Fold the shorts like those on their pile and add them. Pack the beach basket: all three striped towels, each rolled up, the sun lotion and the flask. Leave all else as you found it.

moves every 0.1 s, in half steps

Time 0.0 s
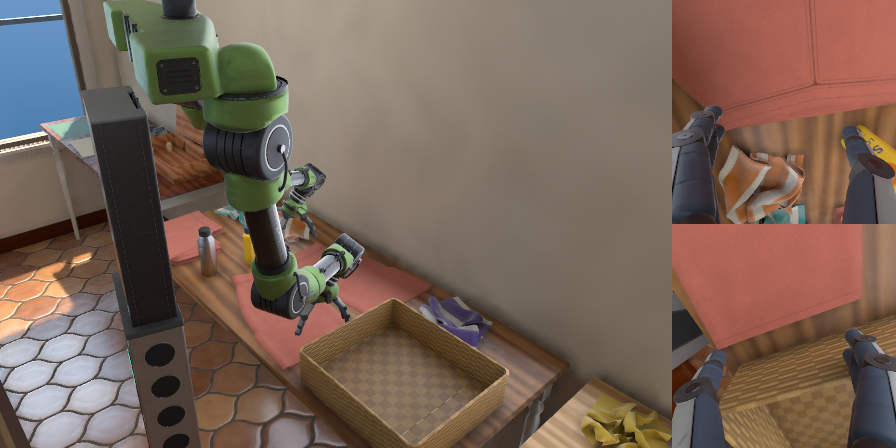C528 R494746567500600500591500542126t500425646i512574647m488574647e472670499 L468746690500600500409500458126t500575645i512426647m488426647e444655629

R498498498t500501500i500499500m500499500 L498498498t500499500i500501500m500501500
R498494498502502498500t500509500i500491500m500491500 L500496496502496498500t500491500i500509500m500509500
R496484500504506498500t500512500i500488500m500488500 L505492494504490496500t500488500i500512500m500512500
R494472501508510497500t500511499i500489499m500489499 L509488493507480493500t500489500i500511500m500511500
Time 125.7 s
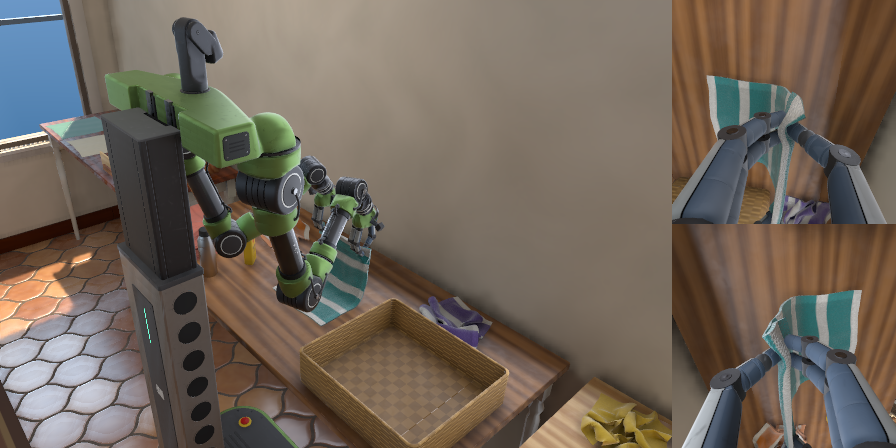C528 R525727636493600494424491436000t500492645i512509647m488509647e478717566 L494727673493600494576509564000t500510646i512495647m488495647e417717637

Re507514511
hold
hold
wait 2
R504508502 L502508504
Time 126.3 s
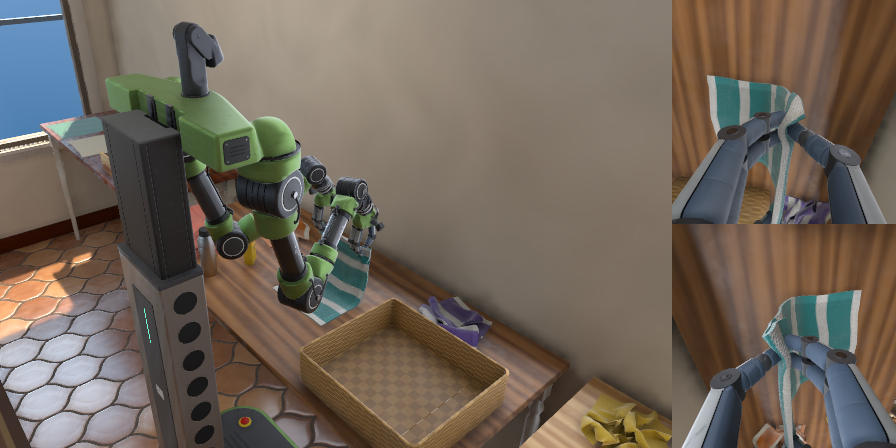C528 R525727636493600494424491436000t500492645i512509647m488509647e479719567 L494727673493600494576509564000t500510646i512495647m488495647e419719637

R511516507502500498500 L507516509502500498500
R519528514504500496500 L516528516504500496500
R526536519505500494500 L522536522505500494500
R528542521505500492500 L526544525505498494500
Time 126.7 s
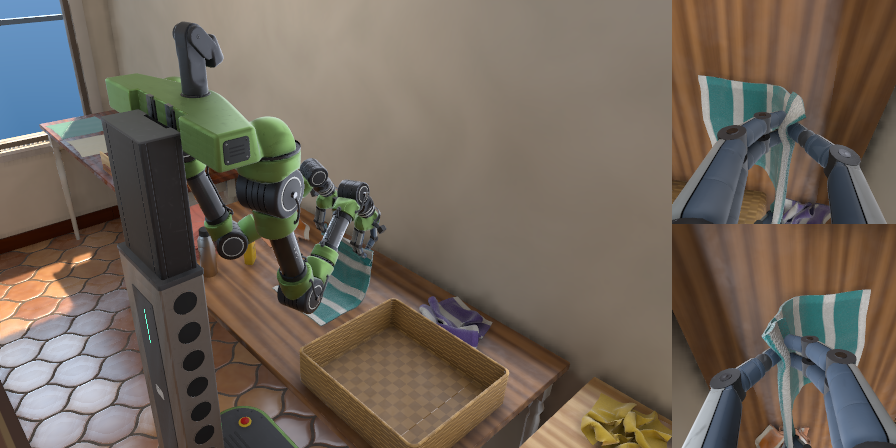C528 R527731638495600496424493436000t500492645i512509647m488509647e479719566 L497730675495600496577507564000t500510646i512495647m488495647e418719637

R530544521507502493500 L528546525505498492500
R530546521507502493500 L526548525507500493500
R530548521507502493500 L526548525507500493500
R528550521507500491500 L524550525509500491500
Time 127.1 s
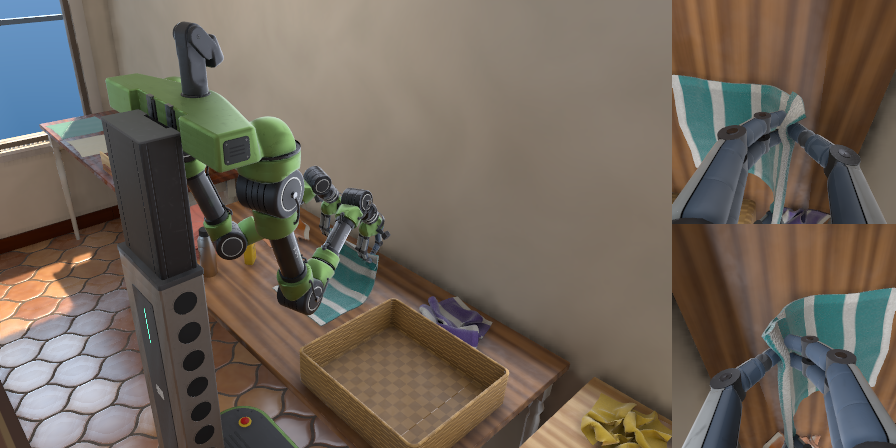C528 R532738642498600499423498436000t500492645i512509647m488509647e478719565 L501738678498600498577502564000t500510646i512495647m488495647e417719637

R528552521509500487500 L524552525511500489500
R528554521512500485500 L524556525512500485500
R528556521514500483500 L524556525514500483500
R524554519514500483500 L522554522514500483500
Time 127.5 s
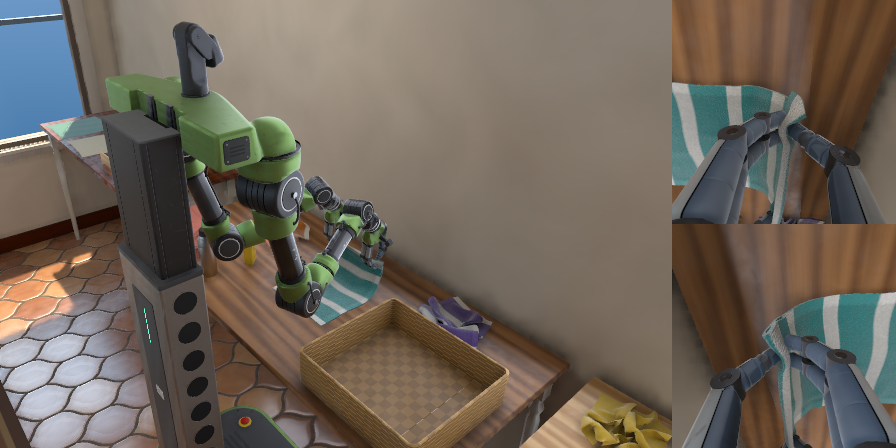C528 R536745645504600503424505436000t500492645i512509647m488509647e477720563 L506745682504600503577495564000t500510646i512495647m488495647e415720636

R521550514516500482500 L516552518516500484500
R513544507518500480500 L511544511518498480500
R506538503521500476500 L503538506521498476500
R500532498523502472500 L498532502523500472500
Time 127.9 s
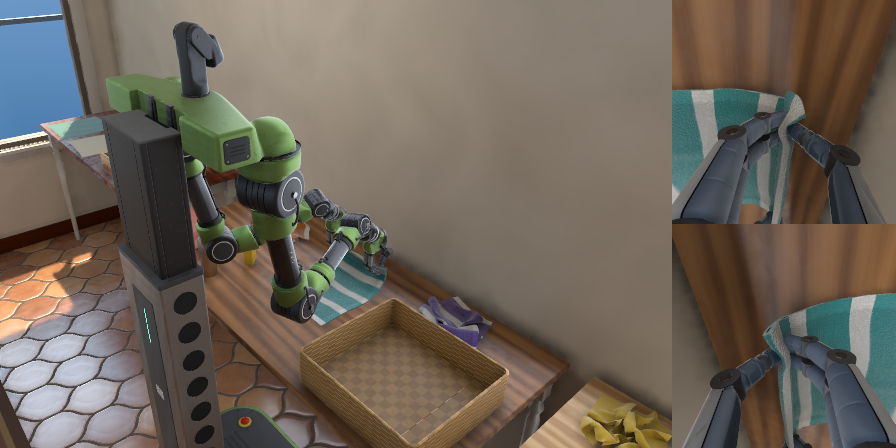C528 R540754648515598513425520437000t500492645i512508647m488509647e474721558 L509754685515598513575480563000t500510646i512495647m488495647e410721633

R498528498523502470500 L496528502525500470500
R498524496525500469500 L494524499525500470500
R498522496525500469500 L496522500525500470500
R498520496525500470500 L494520499525500470500
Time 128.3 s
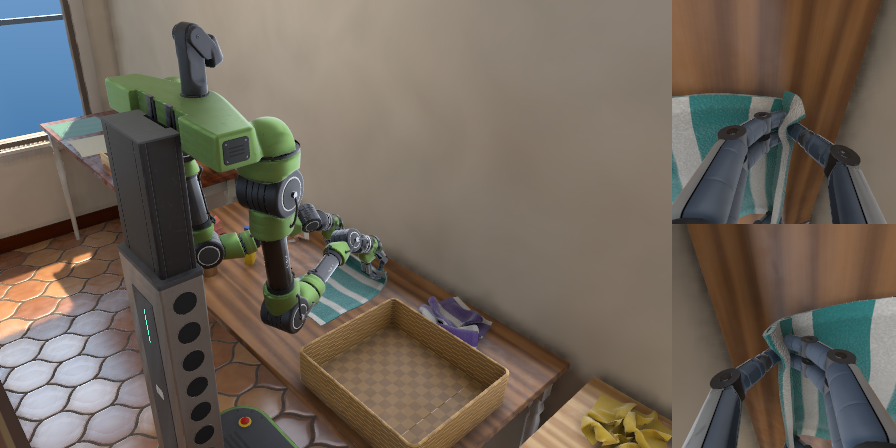C528 R540757648529593524429538441000t500492646i512508646m488509647e468723549 L509757685529593524571463560000t500511646i512495647m488495647e400723629

R498518496525500470500 L494518499527500471500
R496514496525500470500 L492516497527500471500
R493514493525500469500 L490516495527500471500m500519490
R491514491523500468500 L488514495525500470500
